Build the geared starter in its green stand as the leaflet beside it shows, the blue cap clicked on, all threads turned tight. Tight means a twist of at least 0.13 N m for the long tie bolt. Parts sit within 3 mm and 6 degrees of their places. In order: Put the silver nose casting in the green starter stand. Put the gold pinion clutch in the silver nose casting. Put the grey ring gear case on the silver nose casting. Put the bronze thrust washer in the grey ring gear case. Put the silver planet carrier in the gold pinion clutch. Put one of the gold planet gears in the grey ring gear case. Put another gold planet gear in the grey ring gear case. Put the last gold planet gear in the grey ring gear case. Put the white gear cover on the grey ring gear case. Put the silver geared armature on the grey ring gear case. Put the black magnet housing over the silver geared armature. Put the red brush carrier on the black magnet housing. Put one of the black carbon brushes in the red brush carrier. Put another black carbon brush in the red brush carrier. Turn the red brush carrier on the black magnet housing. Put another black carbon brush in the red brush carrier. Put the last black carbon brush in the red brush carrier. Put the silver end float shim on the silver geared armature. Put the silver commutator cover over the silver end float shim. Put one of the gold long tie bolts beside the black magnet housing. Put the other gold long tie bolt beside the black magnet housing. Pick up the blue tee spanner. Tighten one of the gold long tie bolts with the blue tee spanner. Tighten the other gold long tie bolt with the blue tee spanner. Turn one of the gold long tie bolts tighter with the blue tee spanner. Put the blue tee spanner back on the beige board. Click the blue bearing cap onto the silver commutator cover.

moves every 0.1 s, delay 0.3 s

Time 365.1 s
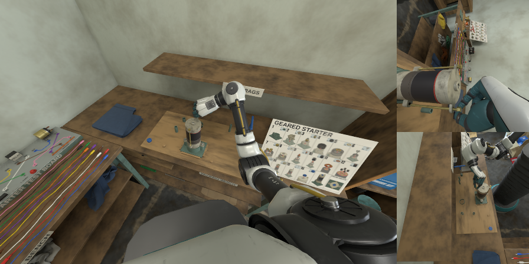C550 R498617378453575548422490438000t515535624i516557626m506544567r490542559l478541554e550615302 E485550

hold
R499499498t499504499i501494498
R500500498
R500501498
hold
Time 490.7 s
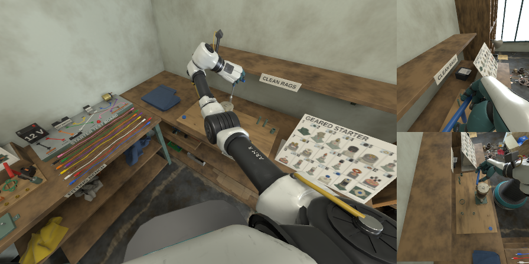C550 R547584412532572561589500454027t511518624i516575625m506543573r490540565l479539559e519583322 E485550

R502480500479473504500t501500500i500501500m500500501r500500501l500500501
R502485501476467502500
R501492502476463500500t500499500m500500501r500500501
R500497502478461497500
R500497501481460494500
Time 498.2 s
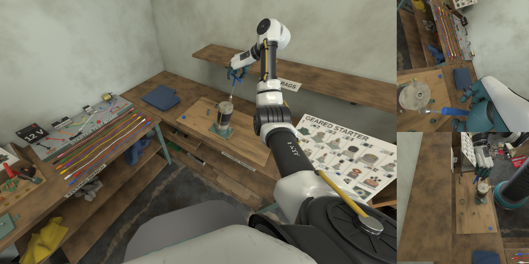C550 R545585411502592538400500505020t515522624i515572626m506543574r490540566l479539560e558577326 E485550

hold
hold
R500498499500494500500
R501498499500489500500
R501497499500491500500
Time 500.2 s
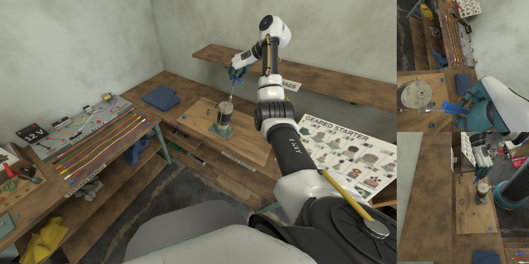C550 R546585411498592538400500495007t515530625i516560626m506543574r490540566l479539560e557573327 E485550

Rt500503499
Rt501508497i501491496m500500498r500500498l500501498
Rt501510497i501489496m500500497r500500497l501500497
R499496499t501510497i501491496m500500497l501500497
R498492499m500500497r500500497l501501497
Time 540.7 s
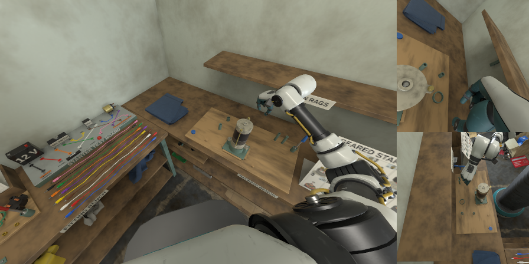C550 R582613381519598509457500590017t515524624i515570626m506543574r490540566l479539560e606591283 E485550

E455495
E425492
E406490
E408490
E432493
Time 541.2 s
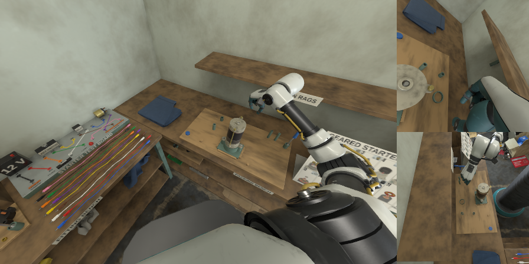C550 R567613388518598510449500586017t515524624i515570626m506543574r490540566l479539560e601591293 E479549

hold
hold
hold
hold
hold
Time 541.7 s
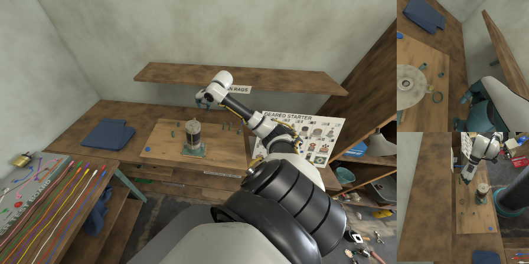C548 R506614401513598516421500561017t515524624i515570626m506543574r490540566l479539560e572592325 E458547

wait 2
Rt500498500i500503500
Rt499489502i499513502
Rt500476501i500525500
Rt500470499i500529498
Rt501475497i501522496
Rt500486497
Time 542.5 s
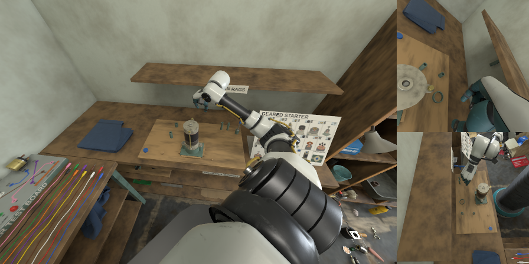C547 R504614401513598517420500561029t515517626i514579627m506543574r490540566l479539560e571592326 E457547

hold
hold
hold
hold
hold
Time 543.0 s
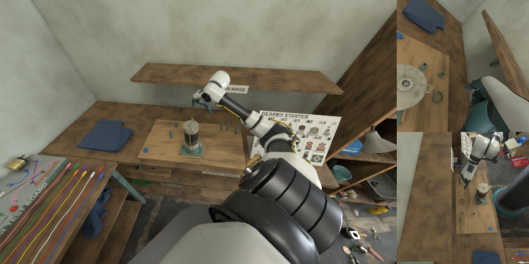C547 R504614401513598517420500561072t515488623i515606624m506543574r490540566l479539560e571592326 E457547

hold
R482496501499500501500t500515501i500484501
R465493503497499502500t500517500i500482498
R450493502496499503500t500514497i500485495
R445495502496499503500t500510491i501486483
R443502498496499503500t501511484i501489486
R445509495496498503500t501510486i500497492
R449518492497499502500t500504492i500498498
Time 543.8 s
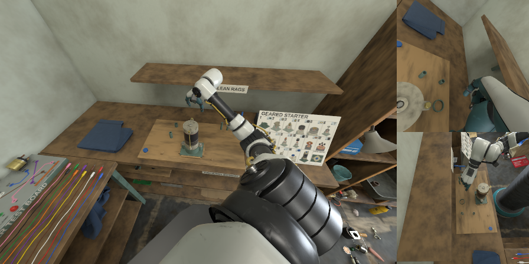C547 R493612402510599513420500560046t515504623i515587622m506543574r490540566l479539560e550603328 E457547

R453524490498499502500t500503497
R455528488498499502500t500504500i501495498l500500499
R455531487497499502500t500502500i500499500l501500500
R456531487497499502500
R458530487498499502500
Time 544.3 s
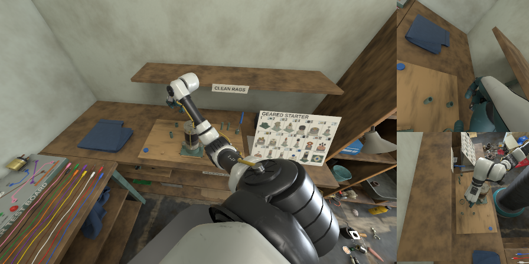C547 R464621399505600506419500558028t516517607i516576608m506543574r490540566l479539560e515611323 E457547

R460531485498499502500i500501500
R462532483499499502500
R466531482499500502500
R468532481
R471531481500500501500
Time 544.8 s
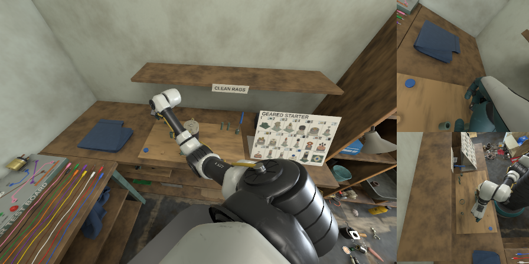C547 R443637393502600501418501557026t516518607i516575608m506543574r490540566l479539560e500613314 E457547

R472532479
R474531479
R475532478500500500500
R475531478
R475531478
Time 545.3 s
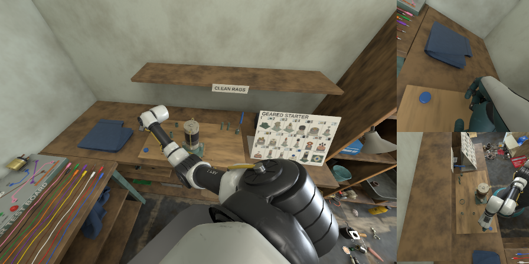C547 R429652385500600500417500556026t516518607i516576608m506543574r490540566l479539560e493615307 E457547

R481524482
R490512490
hold
hold
hold
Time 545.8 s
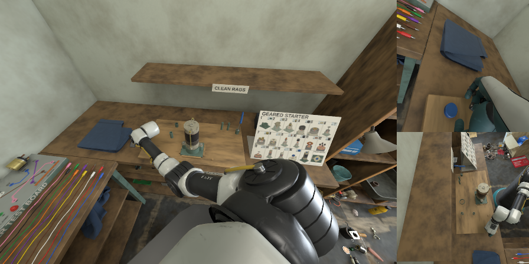C547 R417669375501600500417501556026t516518607i516576608m506543574r490540566l479539560e486614300 E457547

hold
hold
R501498499
hold
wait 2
R501510498
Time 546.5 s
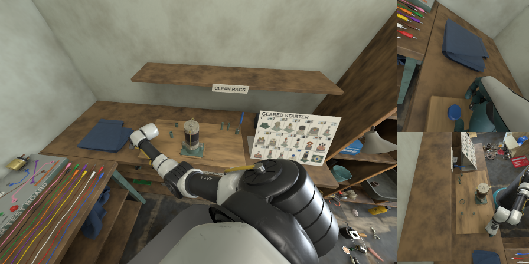C547 R416669374500600500417500556026t516518607i516576608m506543574r490540566l479539560e485614299 E457547

R501521498
R501524498
R500517500
R500509499
hold
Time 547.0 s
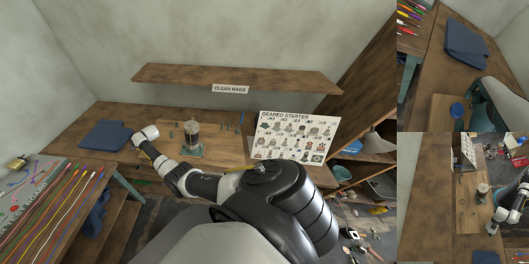C547 R417674374500600500417500556026t516518607i516576608m506543574r490540566l479539560e486614300 E457547

hold
Rt501505499i501495500
R500500498
hold
Rt500502500i500495500
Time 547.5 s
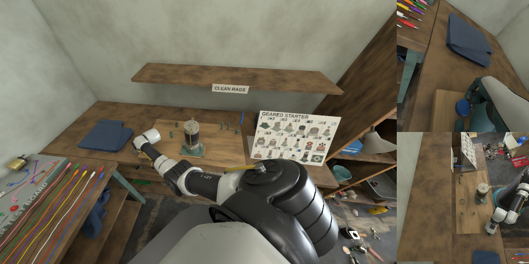C547 R417679375500600500417500556026t516518607i516575607m506543574r490540566l479539560e485613301 E457547

hold
Ri500495500
Rt500503500i500496500
Ri500496501
Rt500500499i500499500
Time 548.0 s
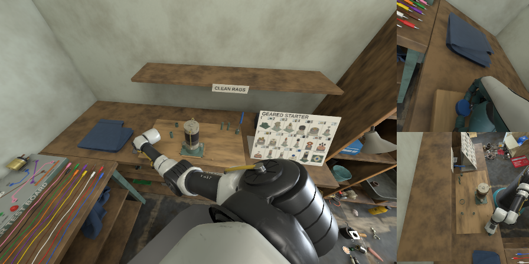C547 R417679374500600500417500556017t517524606i517568607m506543574r490540566l479539560e485613301 E457547

Rt500502499i500497499m500500499r500501499l500500498
R501498498t501504499i501495498m500500497r500500497
R502486499l500500497
R503472500500501500500t500505499i501494499m500500497r500500497
R506456502501503501500m500500497r500500497l501500497
R512449502500505500500i501494498m500500497r500500497
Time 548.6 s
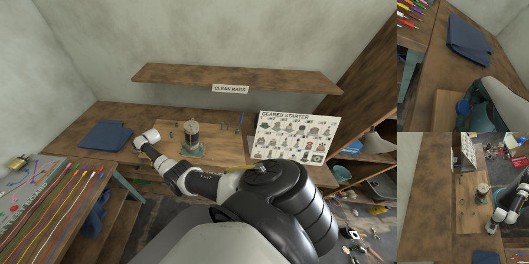C547 R417679374500600500417500556015t517525606i517567607m506543572r490540564l479539558e485613301 E457547

R518446503500506500500m500500497r500500497l500501498
R523446504500507500500m500500497r500500497l500500498
R530451503500506500500
R537456502500505499500m500500497r500501498l500501498
R543462501500505499500
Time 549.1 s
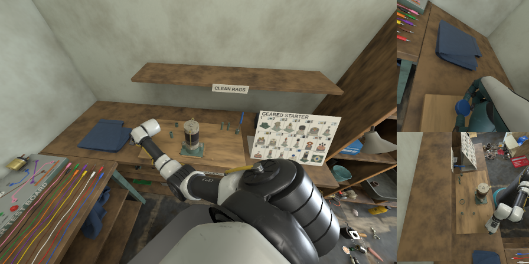C547 R421659375500600500421500561014t517526607i517566608m506543568r490540560l479540554e488617298 E457547

R547465500500504500500
R549469500499504500500m500501499r499501499l500501499
R551471500499503499500
R551474500500503499500
R553474500500503500500m500501499r500502499
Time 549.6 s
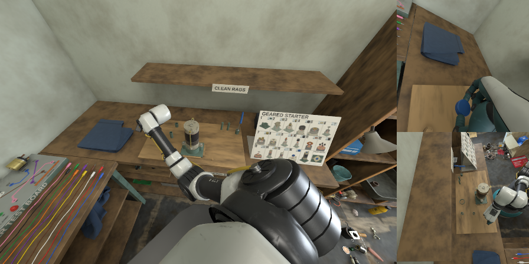C547 R440639377500600501427499568014t517526607i517566608m506543564r491541557l479541552e498622300 E457547

R553475500500503500500
R552475500500503500500
R548477499500503500500
R544478499
R539486499499502500500
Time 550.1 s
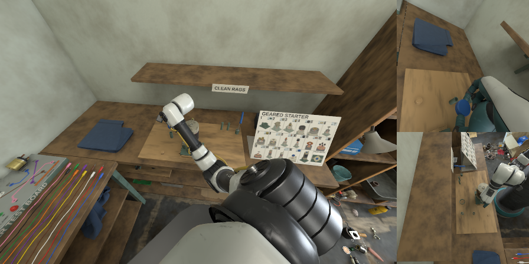C547 R469625377500600501431499573015t517526607i517566608m506545562r490543556l478542551e529623311 E457547

R535497499499502500500
R524504498
R511502498
hold
hold
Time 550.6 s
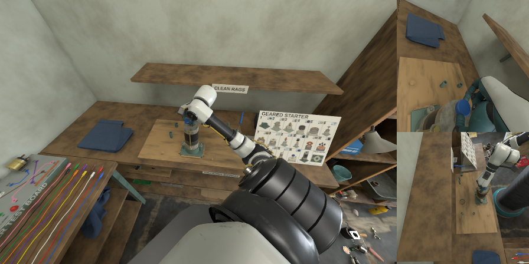C547 R489620377500600500434500575015t517526607i517566608m506545562r490543556l478542551e567605318 E457547

hold
hold
hold
R499499500
R498499500
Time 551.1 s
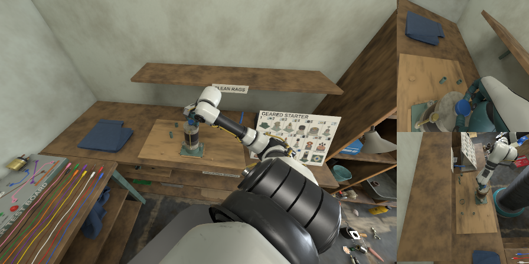C547 R491620377500600500434500575015t517526607i517566608m506545562r490543556l478542551e570602319 E457547

hold
hold
hold
R499500499
R498501498
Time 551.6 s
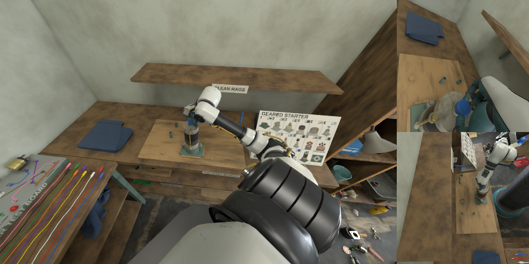C547 R491620377500600500434500575015t517526607i517566608m506545562r490543556l478542551e569603318 E457547

R498503498
R498504498
R499506499
R499506499
R499504499
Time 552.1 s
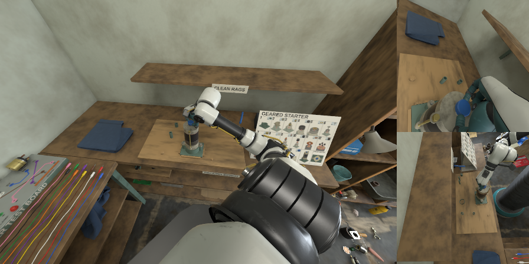C547 R490621377500600500434500575015t517526607i517566608m506545562r490543556l478542551e568604318 E457547

hold
hold
hold
R499498499501500500500
hold
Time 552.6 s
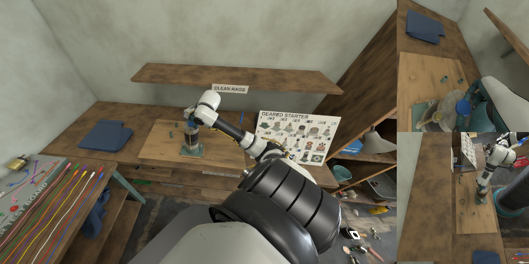C547 R490624377500600500434500575015t517526607i518566608m506545562r490543556l478542551e568606316 E457547

hold
hold
hold
hold
hold
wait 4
